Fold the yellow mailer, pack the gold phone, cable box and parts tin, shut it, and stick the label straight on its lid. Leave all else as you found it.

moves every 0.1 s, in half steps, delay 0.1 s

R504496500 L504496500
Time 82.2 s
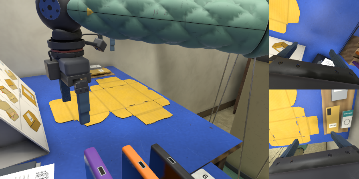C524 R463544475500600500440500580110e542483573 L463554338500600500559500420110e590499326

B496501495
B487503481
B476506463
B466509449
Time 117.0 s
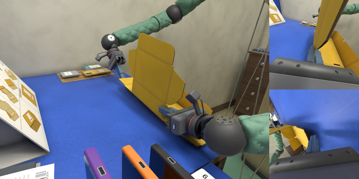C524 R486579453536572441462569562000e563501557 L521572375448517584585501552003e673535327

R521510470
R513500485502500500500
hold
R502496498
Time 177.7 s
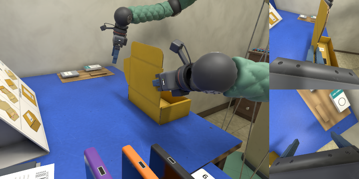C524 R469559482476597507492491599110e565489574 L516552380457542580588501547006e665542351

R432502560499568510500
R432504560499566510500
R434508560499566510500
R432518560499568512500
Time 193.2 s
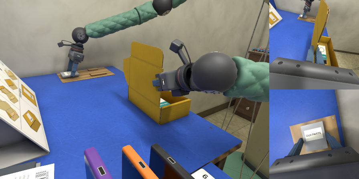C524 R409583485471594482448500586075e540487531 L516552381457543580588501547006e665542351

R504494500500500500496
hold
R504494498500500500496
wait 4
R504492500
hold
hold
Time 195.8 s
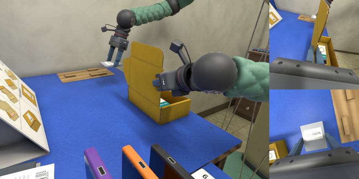C524 R473560459470594483449500586074e561488571 L516552380457543579588501548006e665542351

R614498454
R614498454
R611498450e515526489
R602500439e508532473
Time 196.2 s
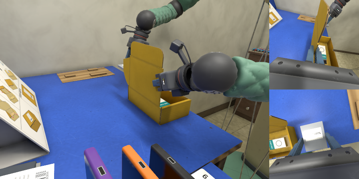C524 R497560450470594483449499586074e567492572 L516552380457543580588501547006e665542351

R589504424e502542452
R572508408e496552429
R557508397e490554413
R548508392e488552405
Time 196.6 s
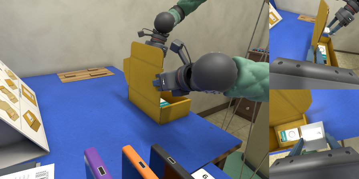C524 R514561433470594483449500586074e568500564 L516552380457543580588501548006e665542351

R546508388e489550399
R546508390e493546399
R543508395e495542401
R528502434
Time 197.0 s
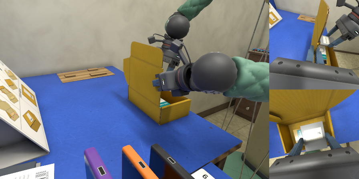C524 R523564410470594483449500586074e567510545 L516552380457543580588500547006e665542351

R512500477
hold
hold
hold
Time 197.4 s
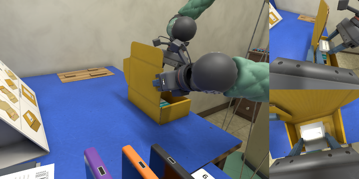C524 R525564404470594483449500586074e567514537 L516552380457543579588501548006e665542351

hold
R500498500
R498500500
hold
hold
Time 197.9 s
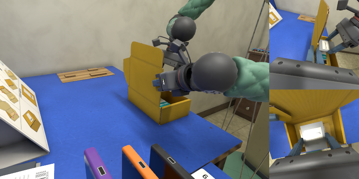C524 R525564405470594483449500586074e567514537 L516552380457543579588501548006e665542351

hold
R498528498
R492558495
R494558495
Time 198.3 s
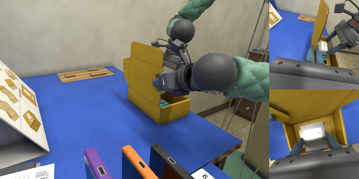C524 R523571404470594483449500586074e568515536 L516552380457543579588501548006e665542351

R498532496
R502522498
R502520500500500500511
hold
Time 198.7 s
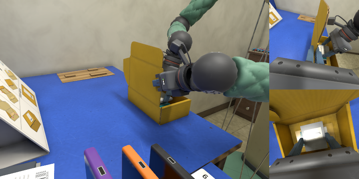C524 R523577404470594483449500586074e570517535 L516552380457543580588501548006e665542351

R502500500
hold
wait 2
R504458500e482488498
R506420503e474478504
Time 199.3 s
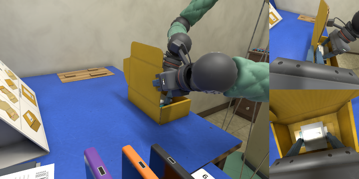C524 R523578404470594483449500586085e570517535 L516552380457543580588501548006e665542351

R509414511
R512440523496504498496
R496454548481516488500
R480464567464530481500
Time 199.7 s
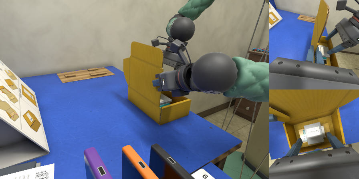C524 R524562407471594481451503587085e568513543 L516552380457543580588501547006e665542351

R469466582456538476496
R467466579454540476500e550482597
R465468573456542472496e545480584
R469474559461540466500
